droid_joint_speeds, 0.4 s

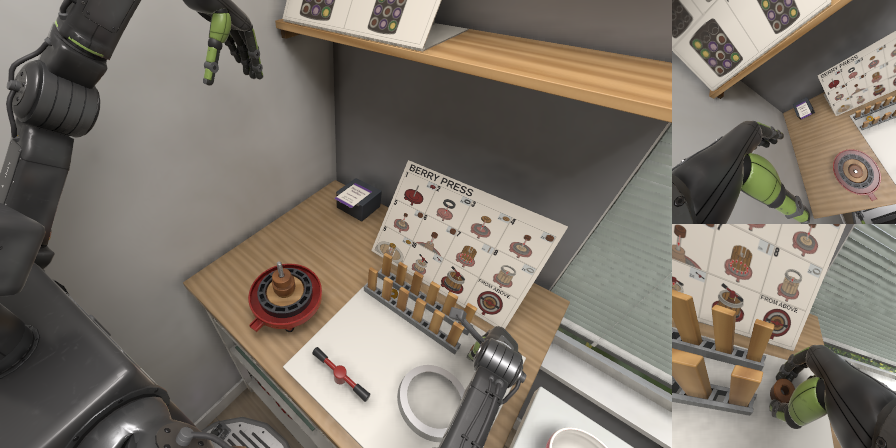R joints 35 50 -22 70 54 -56 22, 588 -466 886, 9 23 -97, 94 -34 0, 28, tips 16 24 124, 24 65 125, 6 69 125, -9 40 60, -20 40 55. L joints 137 4 -86 30 96 -113 33, 499 92 1440, -22 -3 -97, -97 -9 22, 96, tips 15 12 123, 21 -106 124, 4 -106 125, -13 -107 122, -28 -104 102. Torso joints 460. Base. Camera 107 -417 1651, 58 43 -69, 58 -81 -2

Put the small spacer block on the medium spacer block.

[0.12, 0.08, 0.01, 0.14, 0.01, -0.23, 0.08, 0.86, 0.000, 0.000, 0.000, 0.000, 0.000, 0.000, 0.000, 0.000, 0.000, -0.001, 0.002, -0.008, -0.002, 0.004, -0.010, 0.00, 0.00, 0.00, 0.01, 0.00, 0.00, 0.00, 0.00, 0.000, 0.000, 0.000, 0.000, 0.000, 0.000, 0.000, 0.000, 0.000, 0.000, 0.000, 0.000, 0.000, 0.000, 0.000, 0.000, 0.000, 0.000, 0.000]
